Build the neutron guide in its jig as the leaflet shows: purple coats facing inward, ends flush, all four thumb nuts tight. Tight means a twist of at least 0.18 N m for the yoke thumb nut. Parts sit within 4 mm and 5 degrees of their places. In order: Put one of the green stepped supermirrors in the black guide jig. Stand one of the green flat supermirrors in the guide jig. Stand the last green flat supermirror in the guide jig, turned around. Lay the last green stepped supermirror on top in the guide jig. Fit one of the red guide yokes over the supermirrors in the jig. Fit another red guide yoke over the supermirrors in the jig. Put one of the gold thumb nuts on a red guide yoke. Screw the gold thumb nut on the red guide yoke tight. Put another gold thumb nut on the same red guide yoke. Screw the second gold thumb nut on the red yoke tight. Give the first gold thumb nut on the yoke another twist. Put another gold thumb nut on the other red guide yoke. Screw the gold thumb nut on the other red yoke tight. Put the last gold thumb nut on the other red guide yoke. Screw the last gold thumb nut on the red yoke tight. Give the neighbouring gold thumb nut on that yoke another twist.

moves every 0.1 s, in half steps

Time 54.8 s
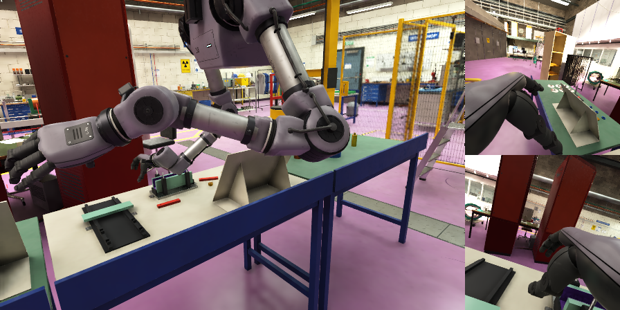C516 R387609548443581515453453575064t514507625i524586625m505586625r489540566l473538559e494542547 L421539371439566543572524565096t515512623i526395624m505394625r484394622l460398603e546535386

R433530414476494489500
R433534416471492479500
R435536420467492471500
R436534424465492469500
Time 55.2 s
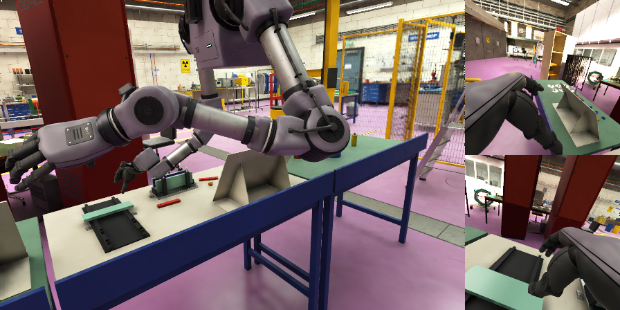C516 R374617530456590494444478580064t514507625i524586625m505586625r489540566l473538559e482547535 L421539371439566543572524565096t515512623i526395624m505394625r484394622l460398603e546535386

R440532428467492471500
R454526444475494475500
R467520461483496481500
R483510477490496490500
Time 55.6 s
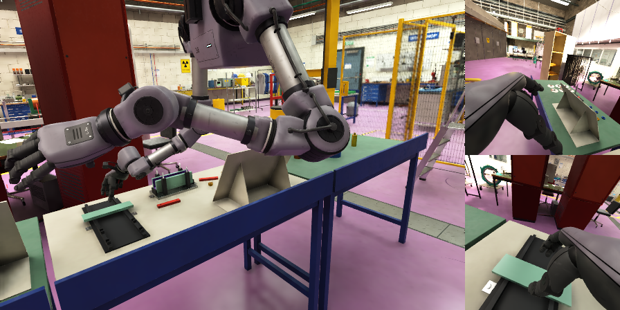C516 R365622519470593477439500580064t514507625i524586625m505586625r489540566l473538559e470548527 L421539371439566543572524565096t515512623i526395624m505394625r484394622l460398603e546535386

R494504492496498496500
hold
hold
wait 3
R502500502
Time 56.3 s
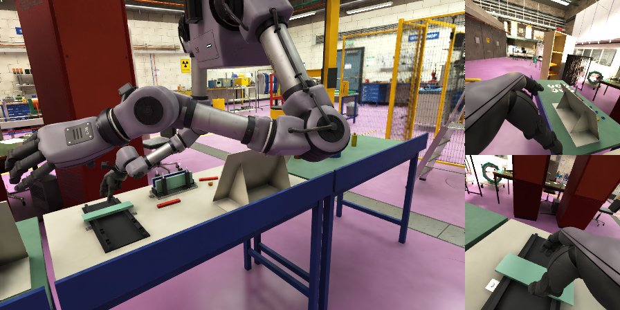C516 R365622518471593476439501579064t514507625i524586625m505586625r489540566l473538559e469548526 L421539371439566543572524565096t515512623i526395624m505394625r484394622l460398603e546535385

hold
hold
hold
R498514500
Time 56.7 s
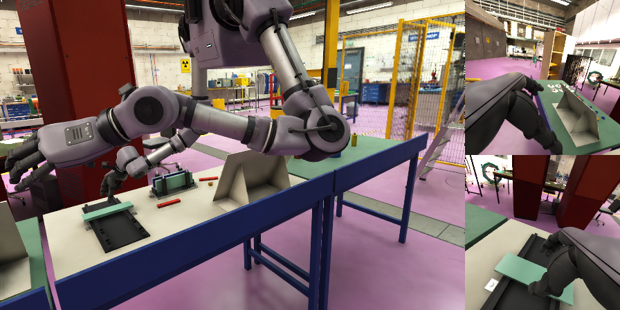C516 R365622519471593476439501579064t514507625i524586625m505586625r489540566l473538559e469548526 L421539371439566543572524565096t515512623i526395624m505394625r484394622l460398603e546535385

R496530502
R496544502
R496550502
R498546502
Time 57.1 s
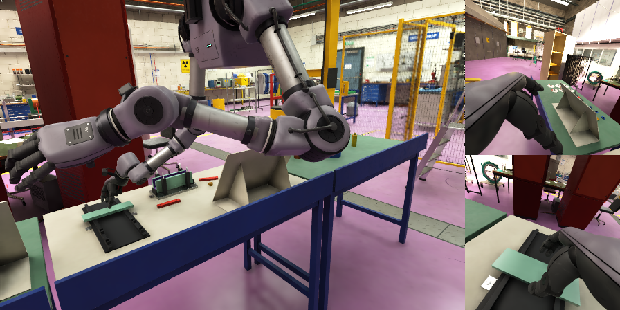C516 R365630519471593477439501579064t514507625i524586625m505586625r489540566l473538559e464548525 L421539371439566543572524565096t515512623i526395624m505394625r484394622l460398603e546535386

R498538502
R500532500
R500526500
R500516500
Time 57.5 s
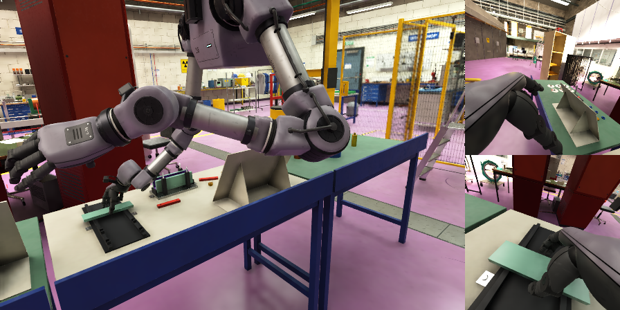C516 R364637519471593477439501579064t514507625i524586625m505586625r489540566l473538559e459547524 L421539371439566543572524565096t515512623i526395624m505394625r484394622l460398603e546535386

hold
hold
Rt501502500i500497500m500498500
Rt501505500i499494500m500495500
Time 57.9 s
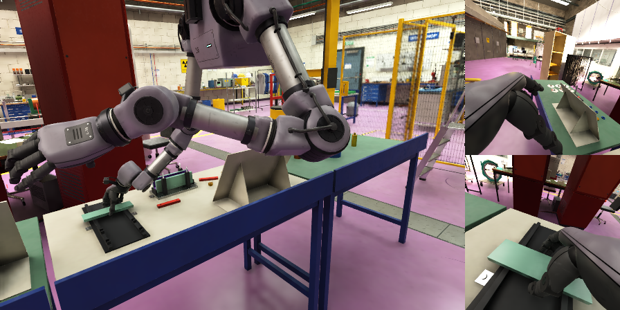C516 R364638519471593476439501579062t515508625i524584625m505585625r489540566l473538559e458547524 L421539371439566543572524565096t515512623i526395624m505394625r484394622l460398603e546535385

hold
Rt500504500i499495500m500495500
Rt500504500i500495500m500495500
Rt500504500i500500501m500495500
Rt500506500i500497500m500498500
Rt501520497i499490499m500492498r500500498l500500498
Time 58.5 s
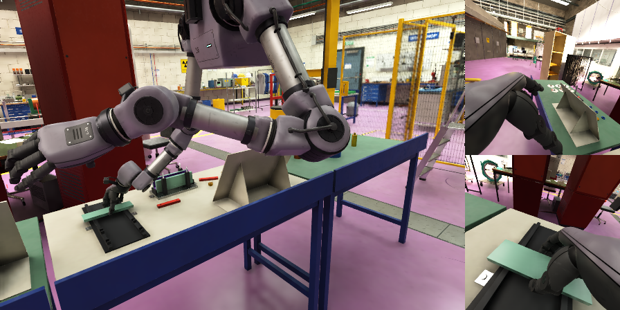C516 R364638519471593477439501579052t515513625i523580626m505580625r489540566l473538559e459547524 L421539371439566543572524565096t515512623i526395624m505394625r484394622l460398603e546535385

Rt502533492i499483497m500485496r500500497
Rt503537490i499481496m500483495r500500497l500500497
Rt503538489i498479495m500480494r500500497
Rr500500497l500500498
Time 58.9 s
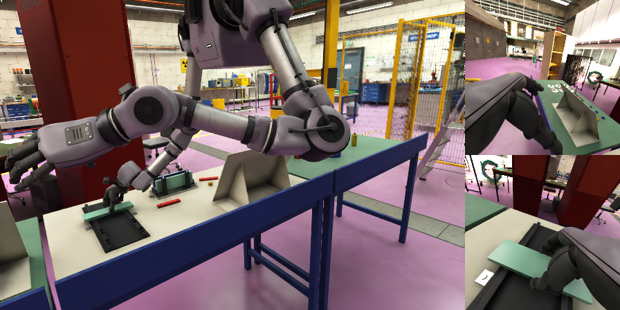C516 R364638519471593476439501579049t515515625i523579625m505579625r489540562l473538556e458547524 L421539371439566543572524565096t515512623i526395624m505394625r484394622l460398603e546535385

Ri498479496r500500497l500500498
Rr500500497l500500498
hold
R500498500r500501497l500501498
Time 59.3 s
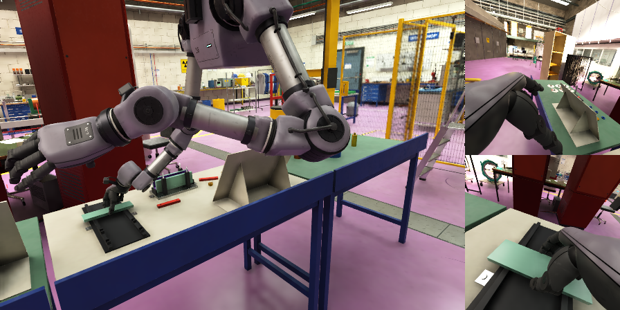C516 R364638519471593476439501579049t515515625i523579625m505579625r489540558l473538554e458547524 L421539371439566543572524565096t515512623i526395624m505394625r484394622l460398603e546535385

R500486500
R500470500
R498446500t505538489r500501499l500501499
R500428502
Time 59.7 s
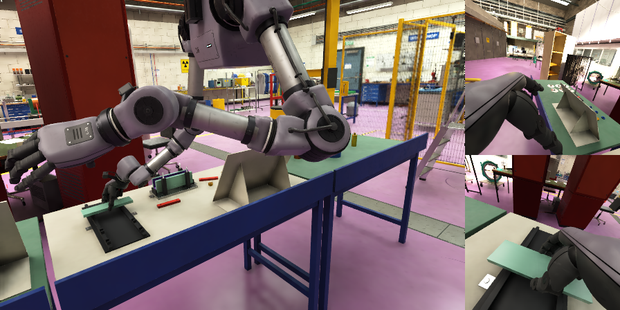C516 R364630519471593476439501579049t514515625i523578625m505579625r488542556l472539552e463548525 L421539371439566543572524565096t515512623i526395624m505394625r484394622l460398603e546535385

R500414500
R500410500
R498412498
R498420500
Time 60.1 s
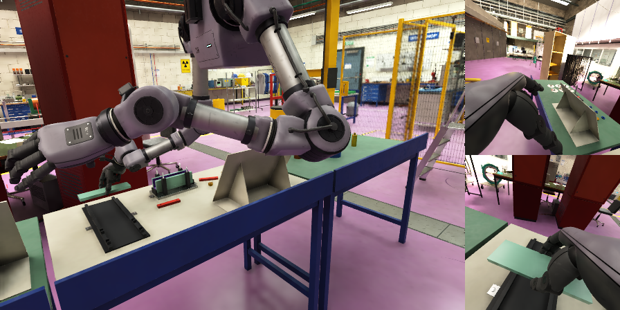C516 R365613519471593476439501579049t514515625i523578625m505579625r488542556l472540552e471548528 L421539371439566544572524565096t515512623i526395624m505394625r484394622l460398603e546535385

R498440500
R498460500
R500480500
Rt506538489r500501500l500501499
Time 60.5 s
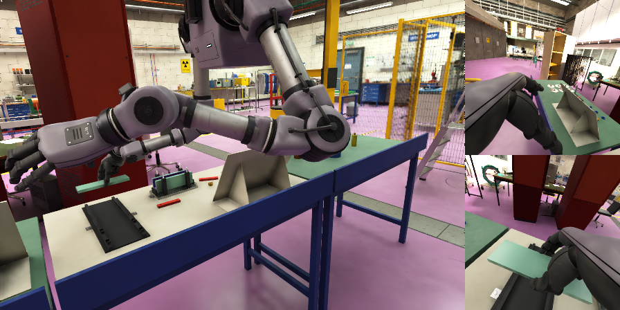C516 R365606519471593476439501579049t514515625i523578625m505579625r488542556l472540552e472548529 L421539371439566543572524565096t515512623i526395624m505394625r484394622l460398603e546535385

hold
hold
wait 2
R498498500
R496498500
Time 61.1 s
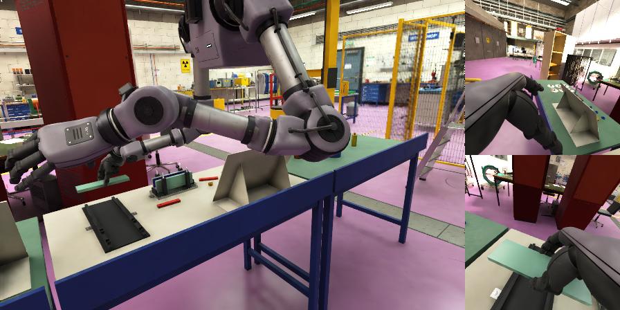C516 R364606519471593477439501579049t516515625i523578625m505578625r488543556l472540551e472548529 L421539371439566543572524565096t515512623i526395624m505394625r484394622l460398603e546535385

hold
hold
hold
B498499501
B492496503
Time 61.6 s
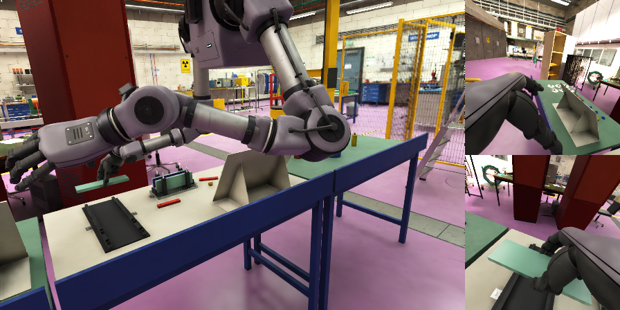C516 R364606519471593476439501579049t516515625i523578625m505578625r488543556l472540551e472548529 L422539371439566543572524565096t515512623i526395624m505394625r484394622l460398603e546535386

B484492506
R502498502 B474488510
B466484513
B458480516
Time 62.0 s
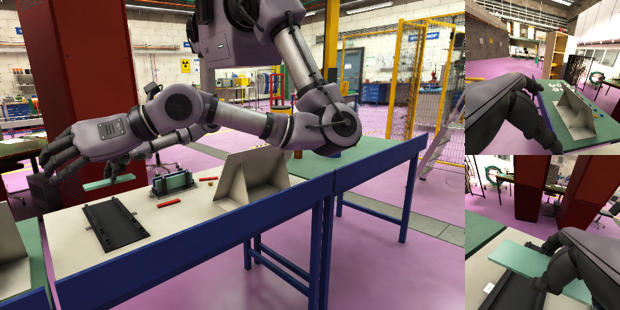C516 R371606524472593476436501577049t516515625i523578625m505578625r488543556l472540551e478548535 L433539378438566542570524567096t515512623i526395624m505394625r484394622l460398603e555535394

B452476519
B446473521
R502498502498500500500 B442471523
B438469524
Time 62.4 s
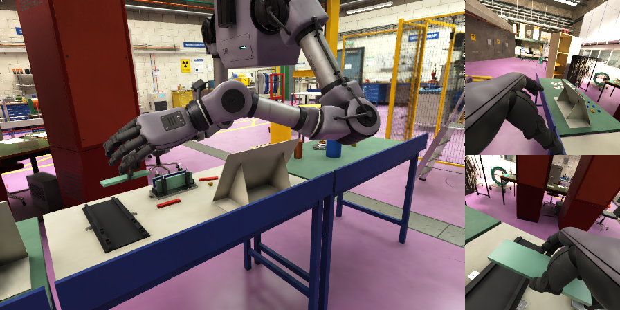C516 R385606535474593473432502573049t516515625i523578625m505578625r488543556l472540551e490548552 L456539393435566538566524571096t515512623i526395624m505394625r484394622l460398603e575535416

B435467526
B434467526
B434467526
B437468525
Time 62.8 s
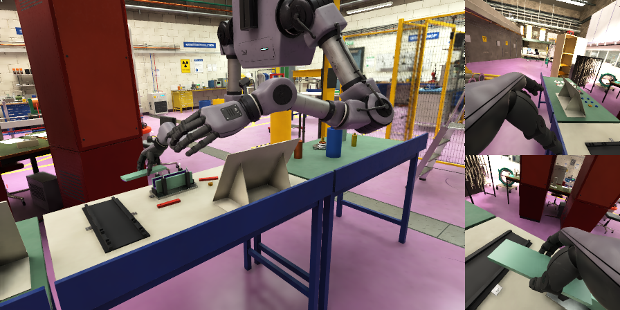C516 R401606549476593471427502568049t516515625i523578625m505578625r488543556l472540551e504548574 L482539413433566533561524576096t515512623i526395624m505394625r484394622l460398603e599535444

B440470524
B444472522
B447474521
B454477518
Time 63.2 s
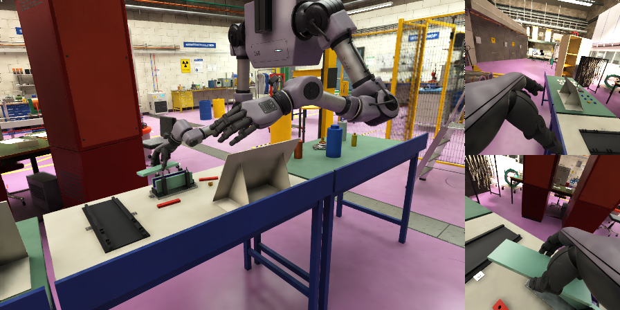C516 R413606562478593470422502563049t516515625i523578625m505578625r488543556l472540551e515548594 L503539431431566528556524580096t515512623i526395624m505394625r484394622l460398603e618535471

B461481515
B469485512
B476489509
Rt503538489m500481495 B486493506
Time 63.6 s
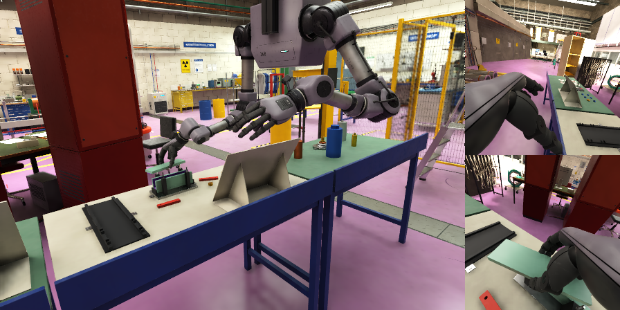C516 R419606570479593469420502561049t516515625i523578625m505578625r488543556l472540551e520548606 L513540442430566526553524581096t515512623i526395624m505394625r484394622l460398603e628535487

hold
hold
hold
hold
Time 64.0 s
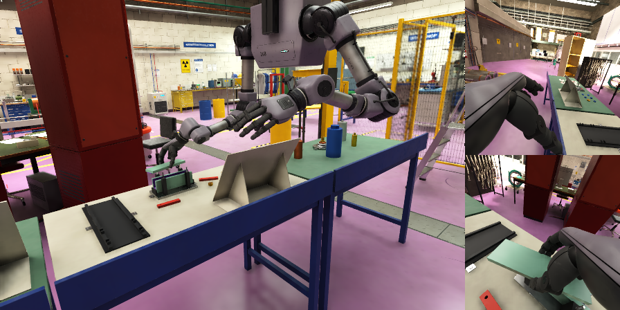C516 R419606569479593469420502560049t515515625i523578625m505579625r488543556l472540551e521548607 L513539441430566526553524581096t515512623i526395624m505394625r484394622l460398603e629535489

hold
hold
R500500510500504500500
R501500520500510500500
R503504534500518500500
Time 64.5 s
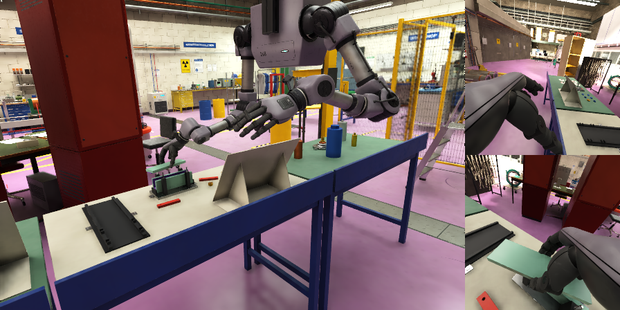C516 R419606571478593470422502563049t515515625i523578625m505579625r488543556l472540551e521548608 L513539442430566526553524581096t515512623i526395624m505394625r484394622l460398603e629535488

R505504544502524500500
R506506550502526500500
R506506546500526500500
R507504534500520500500
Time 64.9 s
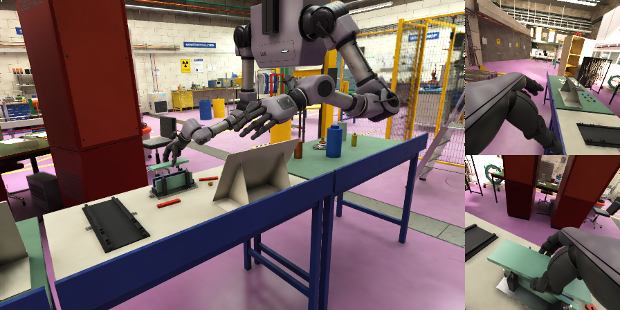C516 R420607581473593474434502575049t515515625i523578625m505579625r488543556l472540551e521548612 L513539442430566526553524581096t515512623i526395624m505394625r484394622l460398603e629535489

R505502524502514500500
R504500512
hold
hold
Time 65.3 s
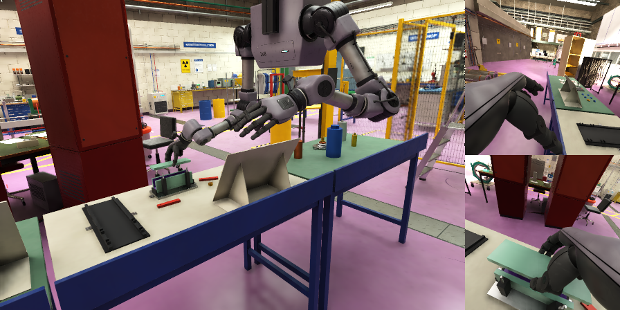C516 R421608584472593477439501579049t515515625i523578625m505579625r488543556l472540551e521548613 L513539442430566526553524581096t515512623i526395624m505394625r484394622l460398603e629535489

Rt505538488
R498500500
R500512502500502498500
R500526502502502498500
R502540500502502498500
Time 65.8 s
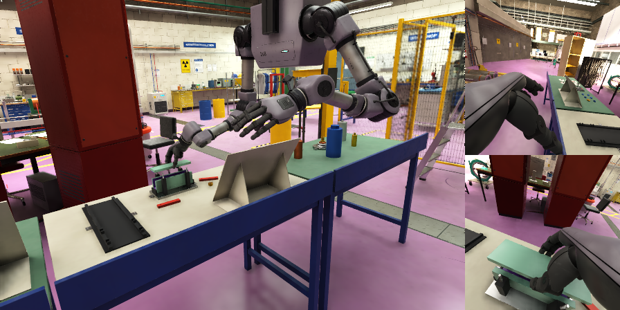C516 R421612584472593478440501580049t515515624i523578625m505579626r488543556l472540551e521548612 L513539442430566526553524581096t515512623i526395624m505394625r484394622l460398603e629535489

R500548500
R500542500
R500534500
R500522500
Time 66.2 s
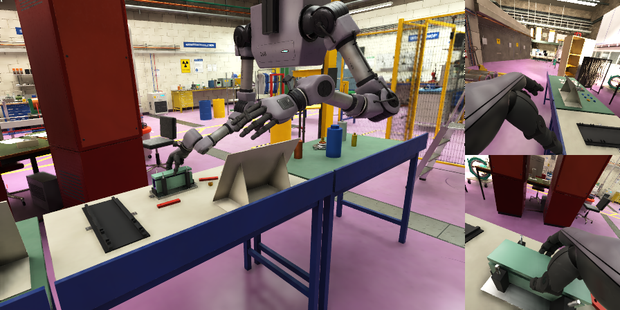C516 R421620584472594478440501580049t515515624i523578625m505579626r488543556l472540551e519548609 L513539442430566526553524581096t515512623i526395624m505394625r484394622l460398603e629535489

R500516500
R500508500
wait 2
R500504500t504529493i499484497m500485496
Rt501510499i500495499m500495499
Rt500499500i500501500m500501500
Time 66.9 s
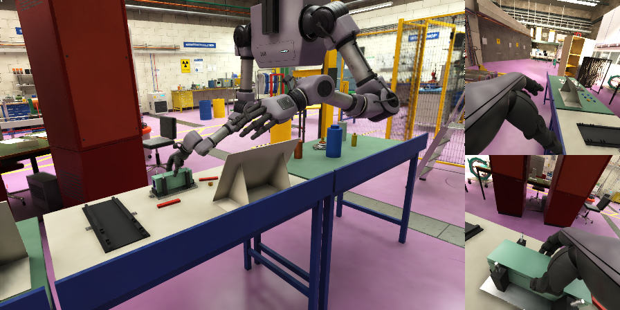C516 R421622584472594478440501580050t515514624i523578625m505579625r488543556l472540551e518548608 L513539442430566526553524581096t515512623i526395624m505394625r484394622l460398603e629535489

hold
Ri500501500m500501500
Rt501500500i500501500m500501500
Rt500498500i500503500m500503500
Rt500493500i501507500m500506500r500499503l500499502
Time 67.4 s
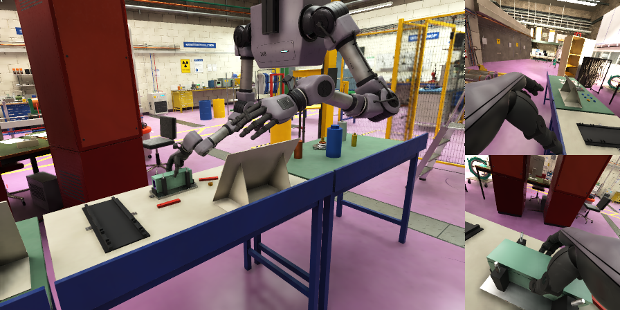C516 R421622584472594478440501580055t515512624i524581625m505582625r488543556l472540551e518548608 L513539442430566526553524581096t515512623i526395624m505394625r484394622l460398603e629535489

Rm500507500r500499505l501498505
Rt500497500i500503500m500503500r500499505l501497506
R500496500t500501500i500499500m500499500r500499505l500498505
R500482500r500499505l500500504
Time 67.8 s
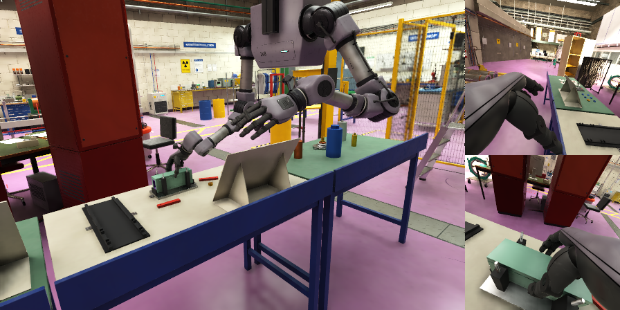C516 R421622584472594478440501580065t515507624i524587625m505587626r488541562l473537557e518548608 L513539442430566526553524581096t515512623i526395624m505394625r484394622l460398603e629535489

R500464502r500499504l500500502
R502438504500500502500
R510424506502504506500t500502500i500498500m500498500l500500501
R529438519503510518500t500505500i500495500m500495500
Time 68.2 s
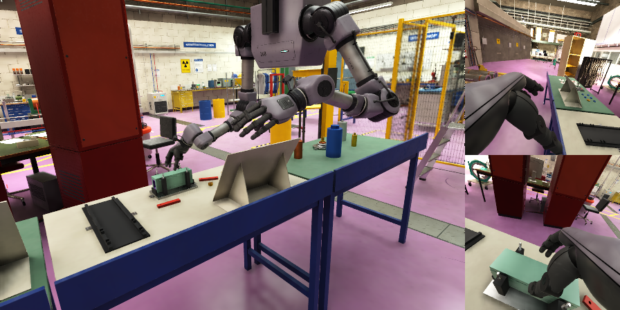C516 R422611585471593479441500581062t515508624i524585625m505585626r489540566l473537559e521548612 L513539442430566526553524581096t515512623i526395624m505394625r484394622l460398603e629535488

R551464532505518532500t500508500i499492500m500492500
R571492544505524540500t500510500i499490500m500490500
R574506548505526542500t500509500i500495500m500495500
R578518551505528534500t500503500i500495500m500495500
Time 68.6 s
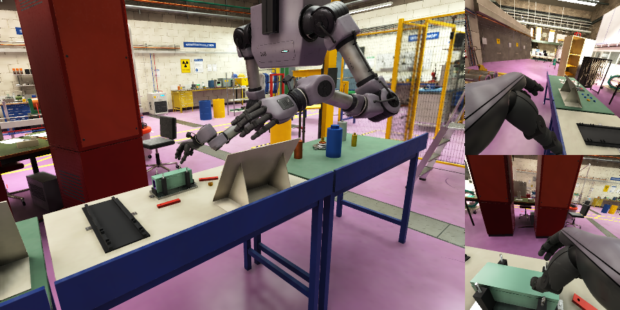C516 R433606593446584488456484588042t515518624i523575625m505575626r489540566l473538560e536546616 L513539442430566526553524581096t515512623i526395624m505394625r484394622l460398603e629535488

R582526555505528522500t500503500
R572532550502524496500t501506499i500495500m500495499l500500499
R560536548501522474500t501500500i500499500m500499500l500500499
R553540546497520456500t500499500l500499500
